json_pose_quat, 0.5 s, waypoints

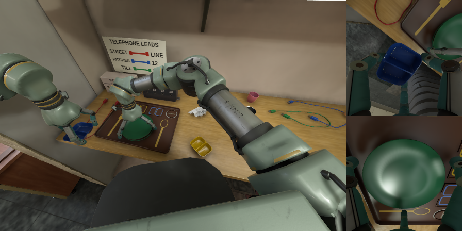R 496 127 820, 0 -1 -100, 61 -79 1, 142, tips 0 -100 135, 87 50 135, -87 50 135. L 400 301 946, -1 0 -100, 75 -67 0, 80, tips 0 48 147, 43 -26 147, -40 -23 147. Base. Head -9 49. Camera 103 -9 1326, 65 -10 -75, -15 -99 0
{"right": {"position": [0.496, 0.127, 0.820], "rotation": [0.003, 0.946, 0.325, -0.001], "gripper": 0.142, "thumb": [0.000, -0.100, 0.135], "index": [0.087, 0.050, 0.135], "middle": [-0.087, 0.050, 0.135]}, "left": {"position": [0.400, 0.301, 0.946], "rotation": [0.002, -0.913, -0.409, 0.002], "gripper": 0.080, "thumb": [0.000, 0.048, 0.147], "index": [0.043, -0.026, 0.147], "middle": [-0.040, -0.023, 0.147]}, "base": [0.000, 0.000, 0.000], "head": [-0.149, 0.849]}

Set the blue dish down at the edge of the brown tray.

{"right": {"position": [0.483, 0.086, 0.872]}, "left": {"position": [0.439, 0.251, 0.933], "rotation": [0.001, -0.854, -0.520, 0.004], "gripper": 0.066, "thumb": [0.000, 0.046, 0.147], "index": [0.041, -0.024, 0.147], "middle": [-0.039, -0.023, 0.147]}, "head": [-0.151, 0.848]}
